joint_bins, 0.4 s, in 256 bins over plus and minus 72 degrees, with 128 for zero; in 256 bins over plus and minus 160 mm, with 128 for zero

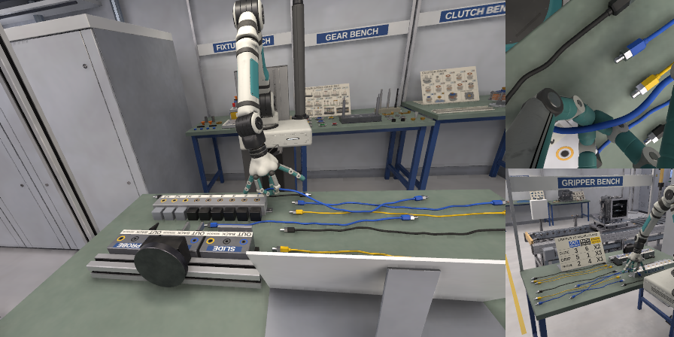R joints 2 17 132 25 33 -20, 448 43 58, 1 23 -97, 100 -6 0, 0, tips 0 -5 135, 109 -35 132, 5 5 137, -6 4 137, -108 -35 134. Torso joints 659. Base. Camera 1152 87 473, -90 -14 -41, -10 99 -11

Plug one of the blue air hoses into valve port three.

105 127 131 94 122 180 3 128 129 127 122 130 132 128 127 127 128 127 127 133 130 131 128 128 128 128
